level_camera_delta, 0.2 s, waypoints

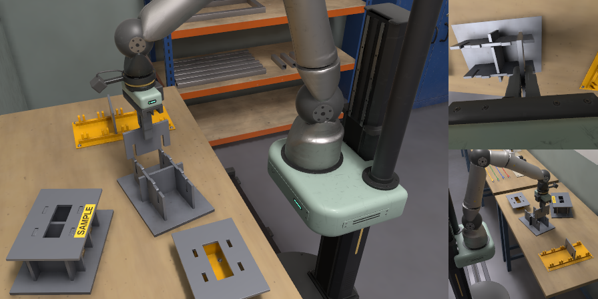R -178 549 828, 0 100 0, -53 0 85, 6. Base. Camera 696, 0 59 81, 100 0 0

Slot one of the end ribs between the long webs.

R500507500501501500494 B500500500
